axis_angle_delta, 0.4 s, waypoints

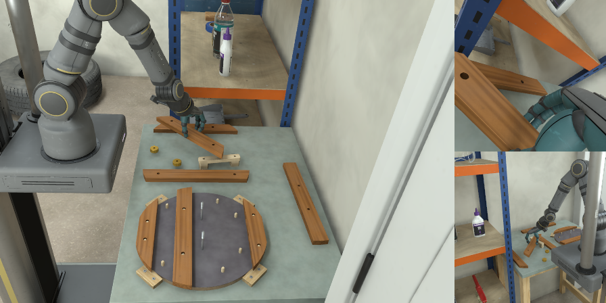R 381 186 76, -1 0 -100, 70 71 -1, 36, tips 13 14 105, 18 63 105, 4 63 106. Base. Camera 379 -878 759, 9 81 -58, 100 -6 7

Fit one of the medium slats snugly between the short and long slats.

position: 0.8 -5.6 1.0; rotation: 0.00 -0.01 -1.00 39.9; gripper: 2.1; thumb: 0.2 2.9 -0.8; index: -0.1 -1.9 -0.5; middle: 0.0 -1.1 -0.3
base: 0.0 0.0 0.0
